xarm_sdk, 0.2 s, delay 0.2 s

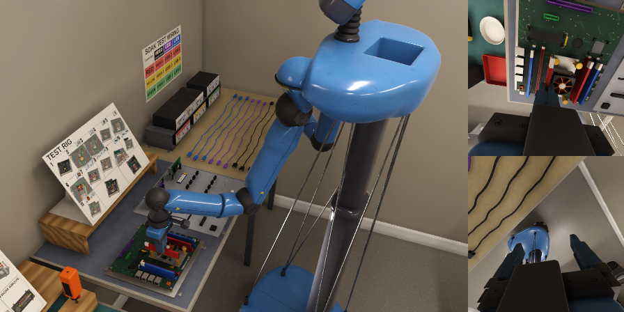R 360 -411 96, 0 0 -100, -29 -96 0, 94. L 342 560 108, 0 -1 -100, 24 -97 1, 5. Base. Camera -344 1247 1178, 42 -70 -58, -83 -55 5
right.set_servo_cartesian([359.7, -410.6, 95.7, -179.8, -0.1, -17.0])
right.set_gripper_position(850)
left.set_servo_cartesian([342.2, 559.7, 107.9, 179.6, 0.1, 14.0])
left.set_gripper_position(44)
base.move(0.0, 0.0, 0.0)

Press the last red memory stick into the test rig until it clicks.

right.set_servo_cartesian([359.8, -411.1, 95.4, -179.8, -0.1, -17.0])
left.set_servo_cartesian([336.0, 577.8, 73.0, 179.9, 0.1, 14.0])
left.set_gripper_position(0)
base.move(0.0, -0.1, 0.0)
